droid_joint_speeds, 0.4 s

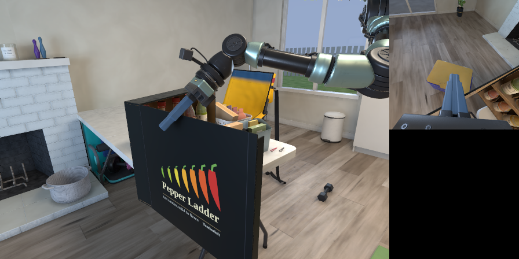R joints -114 63 77 93 -33 -65 138, 305 581 1099, 31 68 -67, 91 -42 0, 0. Torso joints 716. Camera -167 862 1271, 74 -58 -33, -63 -78 -5

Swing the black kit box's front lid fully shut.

[-0.27, -0.13, 0.26, 0.78, 0.09, -0.25, -0.12, 1.00, 0.002]
